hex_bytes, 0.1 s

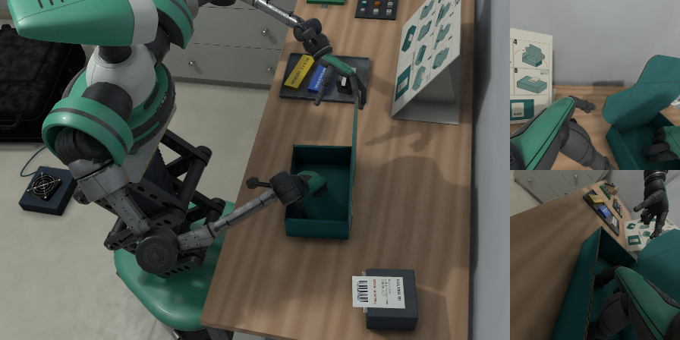R 6 1272 860, 16 99 -6, 37 -1 93, 72, tips 15 3 125, 24 90 126, 6 91 126, -10 40 67, -22 39 59. L 104 1136 1083, -15 67 -73, -98 0 20, 96, tips 15 12 123, 24 -104 125, 6 -106 125, -10 -40 66, -21 -39 60. Base. Camera 1290, -9 79 61, 99 11 0

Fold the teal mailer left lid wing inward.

81380681F8008008003F580080080080080080080080080080080080080080080089B7E38AE8248267BF000800800800800800800800800800800800800800800800800800800
